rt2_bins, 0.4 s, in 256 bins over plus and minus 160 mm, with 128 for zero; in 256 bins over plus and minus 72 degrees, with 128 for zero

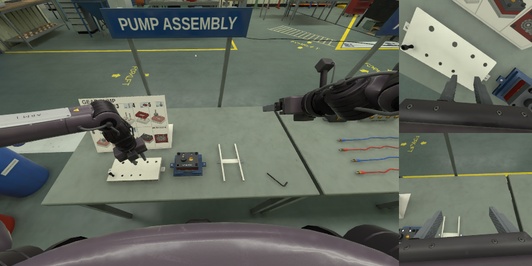R 477 -297 367, 70 6 -71, 8 -100 0, 92. L 424 261 117, 0 0 -100, 47 -88 0, 32. Base. Camera 131 -3 674, 62 -2 -78, -4 -100 0

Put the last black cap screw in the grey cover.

0 128 128 128 128 128 128 42 117 188 125 128 128 212 180 128 128 128
